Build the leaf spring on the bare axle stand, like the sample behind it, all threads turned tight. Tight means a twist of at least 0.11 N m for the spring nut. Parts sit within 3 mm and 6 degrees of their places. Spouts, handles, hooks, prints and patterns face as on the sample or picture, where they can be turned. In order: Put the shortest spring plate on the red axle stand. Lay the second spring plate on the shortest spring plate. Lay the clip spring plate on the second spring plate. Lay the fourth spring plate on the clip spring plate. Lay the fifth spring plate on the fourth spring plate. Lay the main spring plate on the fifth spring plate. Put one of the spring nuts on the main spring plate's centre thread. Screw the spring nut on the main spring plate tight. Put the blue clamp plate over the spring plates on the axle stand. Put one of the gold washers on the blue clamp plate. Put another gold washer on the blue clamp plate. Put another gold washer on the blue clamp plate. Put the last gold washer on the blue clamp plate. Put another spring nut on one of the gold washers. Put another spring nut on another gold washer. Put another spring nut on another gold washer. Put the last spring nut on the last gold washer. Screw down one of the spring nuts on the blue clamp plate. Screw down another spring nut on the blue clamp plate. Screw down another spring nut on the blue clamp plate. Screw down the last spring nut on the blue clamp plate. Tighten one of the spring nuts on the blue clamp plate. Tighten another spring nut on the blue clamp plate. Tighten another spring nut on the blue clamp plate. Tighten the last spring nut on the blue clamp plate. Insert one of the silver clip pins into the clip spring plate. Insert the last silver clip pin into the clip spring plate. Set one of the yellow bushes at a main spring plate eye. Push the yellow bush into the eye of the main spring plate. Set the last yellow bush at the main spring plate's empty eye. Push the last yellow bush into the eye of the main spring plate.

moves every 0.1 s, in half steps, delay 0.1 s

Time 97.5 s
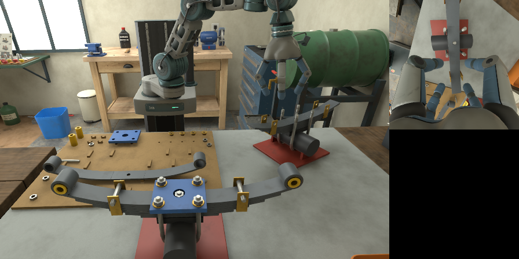C528 R565560432511599491467495406071t500455657i545500657m500545657r455500658e503500482

R395528492501510502500
R395530492501510502500
R394530490499510503500
R395530489499510503500
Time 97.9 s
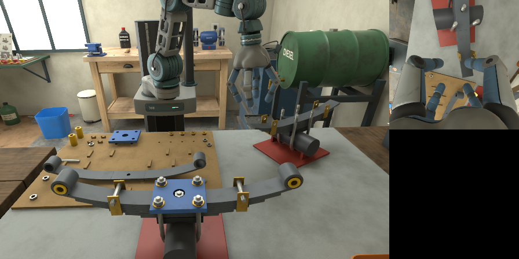C528 R542566430510599490460495408071t500455657i545500657m500545657r455500658e485493486

R395528489499510503500
R396530486501510502500
R397530483501510502500
R397530481499510503500
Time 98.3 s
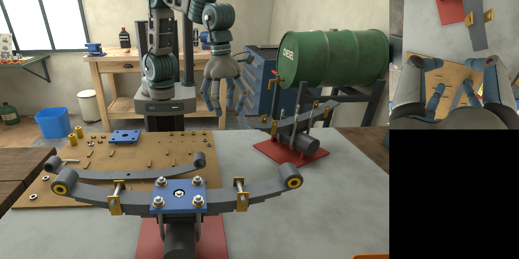C528 R520573428509599489454494412071t500455657i545500657m500545657r455500658e472490489

R397530476499510503500
R399530472499510503500
R401530468499510503500
R402530466499510503500
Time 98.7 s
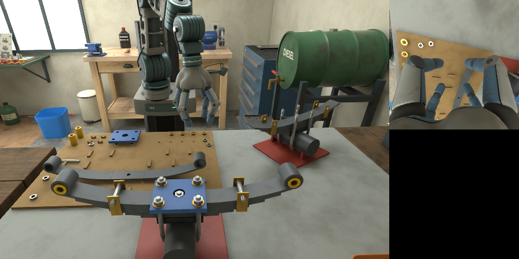C528 R498579422506599487447493415071t500455657i545500657m500545657r455500658e462489490

R402530463499510503500
R403532460499510503500
R404532457499510503500
R405530456499510503500
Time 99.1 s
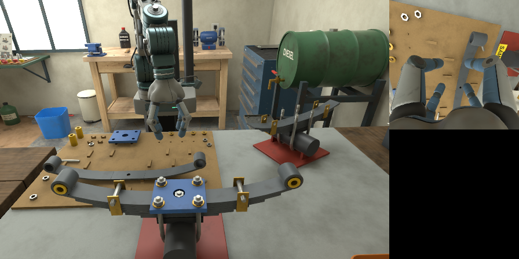C528 R477586414504599487442492419071t500455657i545500657m500545657r455500658e456490486

R405530456498510504500
R405532456499510503500
R407534455504510502500
R410534456508510502500
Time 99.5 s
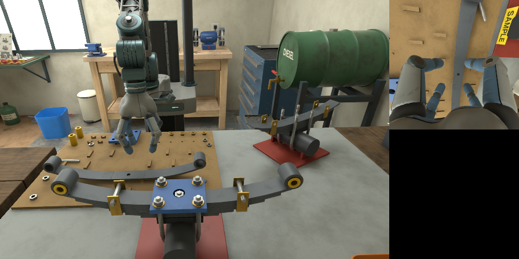C528 R456593405501599487436491424071t500455657i545500657m500545657r455500658e450492477

R423532462511510502500
R438528471513508501500
R459520481512504500500
R479514490510502501500
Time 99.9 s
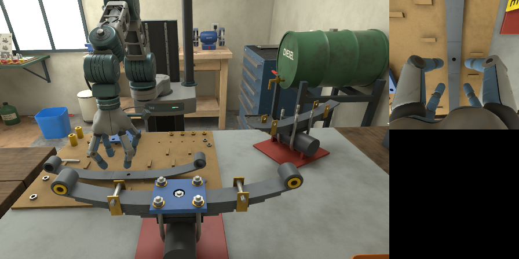C528 R441600398500600497431497427071t500455657i545500657m500545657r455500658e443498464

hold
R500502500
R500500500500500500500
hold
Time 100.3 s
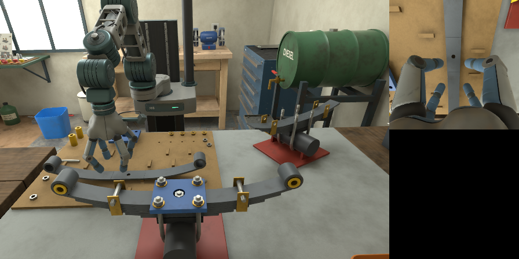C528 R439601397500600500431500428071t500455657i545500657m500545657r455500658e442501460

R500500500
hold
hold
hold
R501518502
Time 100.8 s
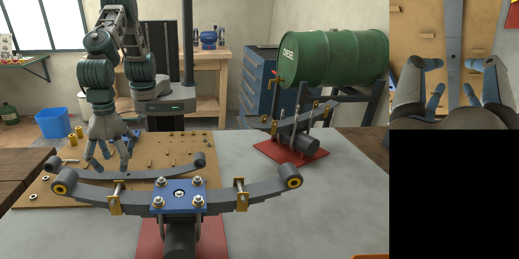C528 R439601397500600500431500428071t500455657i545500657m500545657r455500658e442501460

R502536503
R501546502
R500544500
R501538502
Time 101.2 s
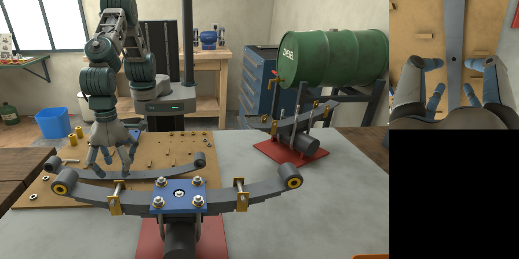C528 R439607398500600500431500428071t500455657i545500657m500545657r455500658e442502458

R501528502
R500516500
hold
hold
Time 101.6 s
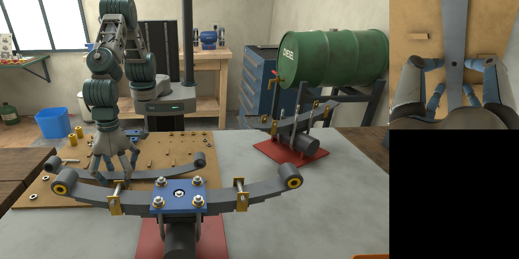C528 R439614398500600500431500428071t500455657i545500657m500545657r455500658e442505455

hold
Rt500505500i496500500m500495500r506500500
hold
Rt500505500i496500500m500495500r506500500
Rt500505500i496500500m500495500r506500500
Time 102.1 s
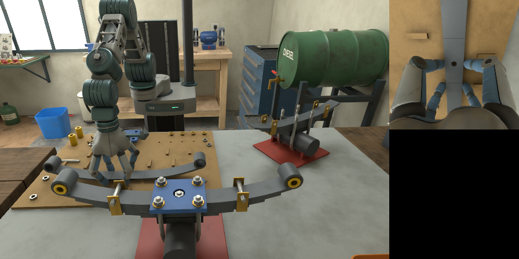C528 R439614398500600500431500428063t500460657i542500657m500541657r460500658e442505455

Rt500500501i496500500m500499500r502500500
Rt500499500i499500500r501500499
Rt500513495i481500494m500479493r521500492
Rt500527489i462500483m500460482r540500481
Rt500536482i450500470m500449469r551500468
Rt500533483i452500471
Rr549500469
Rt500532484m500452470
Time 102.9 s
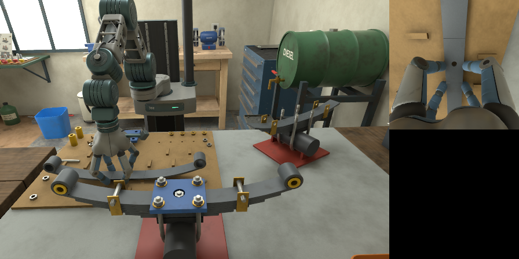C528 R439614398500600500431500428054t500464656i537500657m500537657r464500657e442505455

R500492500
R500484500
R500472500
R502460499
R502464499
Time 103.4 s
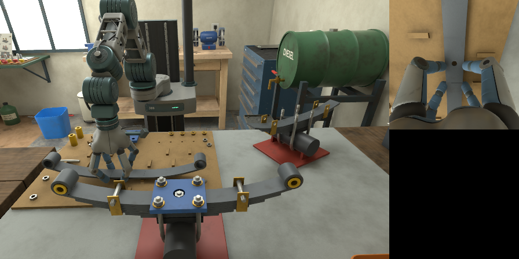C528 R439611398499600500431499428054t500464656i537500657m500537657r464500657e442504456

R500472500
hold
hold
hold
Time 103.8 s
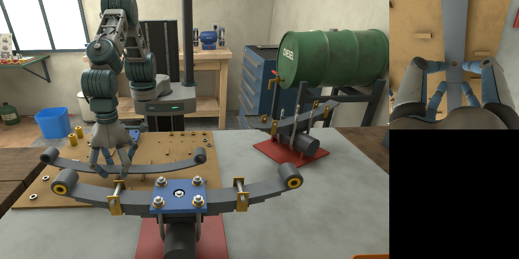C528 R439607398499600500431499428054t500464656i537500657m500537657r464500657e442502458

hold
R501492502500498496500
hold
hold
R498492501
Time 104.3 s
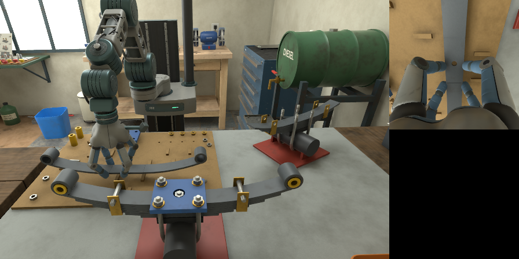C528 R439608398499600500432500427054t500464656i537500657m500537657r464500657e442502458

hold
hold
hold
R501484502
R504472502
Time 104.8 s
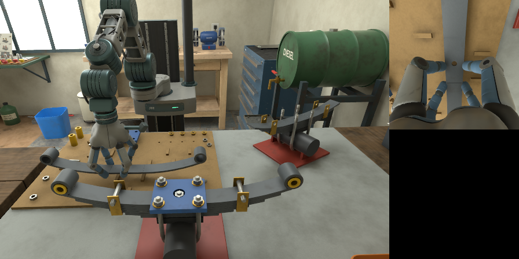C528 R439607398499600500432500427054t500464656i537500657m500537657r464500657e442502458

R514452507500496496500
R530436517501494497500
R553428527501492497500
R572428534501490497500
